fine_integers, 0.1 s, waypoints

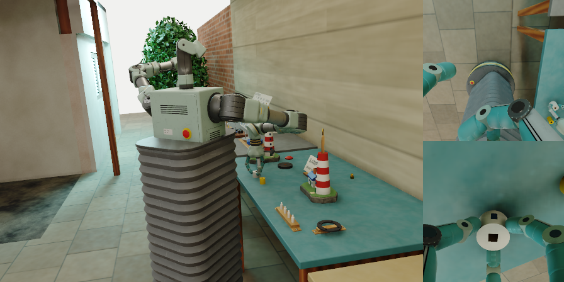R 446 -82 30, 0 0 -100, -96 27 0, 34, tips 0 -25 146, 21 12 146, -23 13 146. L 474 402 386, -1 0 -100, 96 -28 -1, 77, tips 0 -27 105, 49 -28 147, -49 -28 146. Base. Camera -1108 -970 643, 78 59 -23, 59 -81 -7
44625,-8225,2999,18962,-25035,-26,3408,0,-2488,14615,2078,1209,14602,-2268,1312,14602,47387,40201,38609,-25137,-18801,93,7668,0,-2657,10484,4875,-2751,14665,-4895,-2818,14636,0,0,0

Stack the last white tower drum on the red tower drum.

44593,-8139,5221,18962,-25034,-27,1908,0,-1773,14372,1377,781,14276,-1270,768,14260,47401,40151,38622,-25132,-18798,82,7665,0,-2607,10362,4857,-2750,14663,-4876,-2817,14634,29,6,-6
